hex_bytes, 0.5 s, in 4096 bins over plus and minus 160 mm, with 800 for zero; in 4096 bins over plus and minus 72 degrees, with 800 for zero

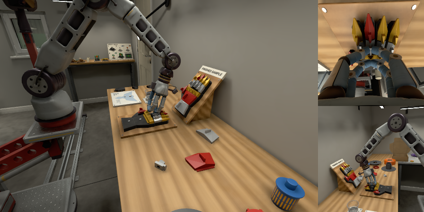R -30 342 681, -34 93 -15, 34 -3 -94, 0, tips 19 -8 145, 18 7 146, -18 4 145, -18 -5 145. Base. Camera 409, 0 43 91, 100 0 0

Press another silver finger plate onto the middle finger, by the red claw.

8247F98CC800800800FFF800800800800800800800800800800800800800800800
